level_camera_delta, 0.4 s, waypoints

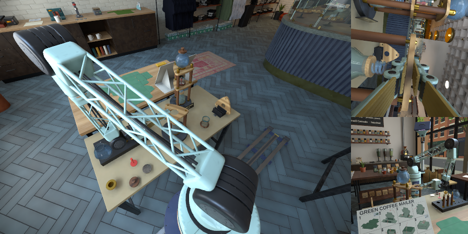R -60 629 591, 80 -1 60, 0 -100 -1, 11. Base. Camera 1581, 0 75 66, 100 0 0

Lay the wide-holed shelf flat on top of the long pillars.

R500509500500500500489
